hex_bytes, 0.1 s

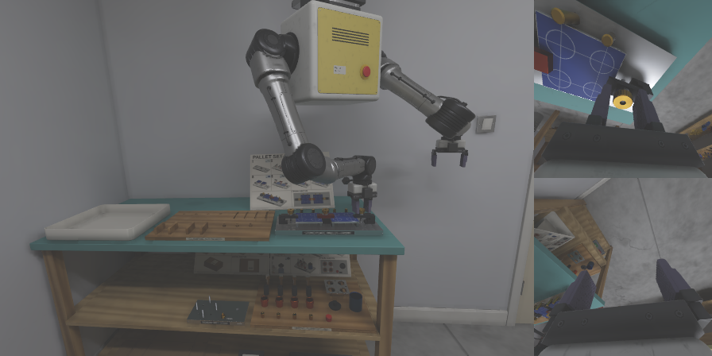R 782 190 1085, -1 100 0, 93 1 -37, 94. L 354 329 935, 0 100 0, 99 0 15, 36. Base. Camera 1228, -1 20 98, 100 4 0

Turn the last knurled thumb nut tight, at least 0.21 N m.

8008008008008008000008017FC8048017FC627FF9800800800
